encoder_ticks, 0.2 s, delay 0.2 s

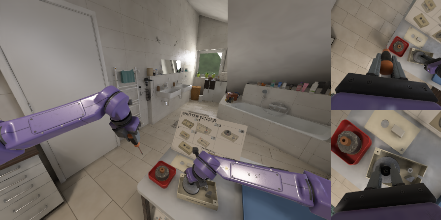R joints 108 29 74 105 64 75 31, 525 -19 76, 35 18 -92, 44 -90 0, 27. L joints 145 57 66 108 73 107 14, 494 246 297, 39 0 -92, 0 -100 0, 29. Torso joints 687. Base. Camera 141 21 590, 90 21 -38, 23 -97 0
3274,2380,2887,3248,2772,2902,2406,27,3695,2692,2803,3276,2879,3267,2203,29,687,0,0,2048

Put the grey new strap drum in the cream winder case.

3262,2379,2880,3250,2760,2891,2417,1,3696,2692,2803,3277,2879,3267,2203,0,687,0,0,2048
